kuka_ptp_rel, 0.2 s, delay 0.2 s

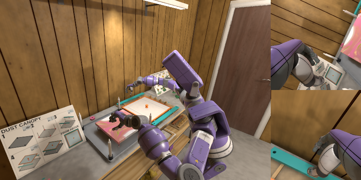R joints 88 78 -65 71 64 -46 44, 558 -607 993, 21 4 -98, 76 -64 14, 43, tips 15 18 125, 24 76 125, 6 76 125, -10 41 66. L joints 85 62 -49 122 59 -44 -6, 559 150 1135, 67 -6 -74, -41 81 -43, 38, tips 15 -20 125, 24 -73 126, 7 -73 125, -10 -40 66. Torso joints 446. Base. Camera 384 785 1644, 6 -91 -40, -100 -7 1

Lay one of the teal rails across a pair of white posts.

R: PTP_REL {A1 -2.63, A2 -2.16, A3 0.71, A4 -8.70, A5 8.10, A6 3.37, A7 -10.32}
R: GRIP(47.8)
L: GRIP(38.1)
